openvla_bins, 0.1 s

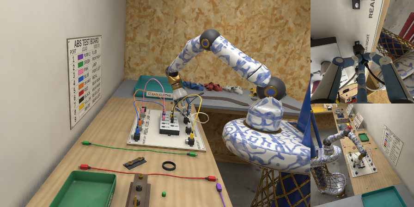R 175 57 1305, 32 95 1, 77 -26 -58, 7, tips 0 -8 144, 13 5 146, -12 5 146. Base. Camera 516, 8 -95 -31

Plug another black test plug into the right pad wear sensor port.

128 131 129 128 128 128 28 128 128 128 128 128 128 128 128 128 128 128 128
